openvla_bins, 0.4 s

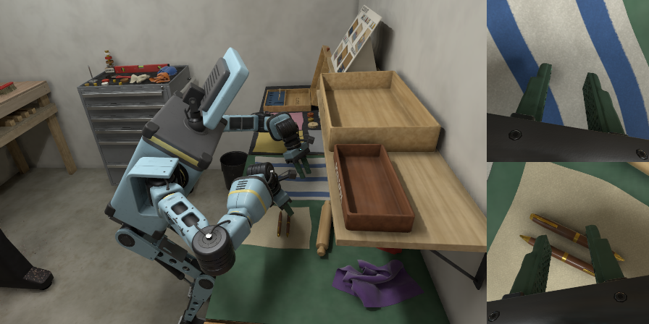R 153 168 1170, 47 62 62, 46 43 -78, 36. L 261 48 1384, 41 90 18, -68 43 -59, 33. Base. Camera 833, -8 -85 -52

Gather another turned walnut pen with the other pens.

151 108 167 131 159 147 84 169 112 150 124 83 101 77 128 128 128
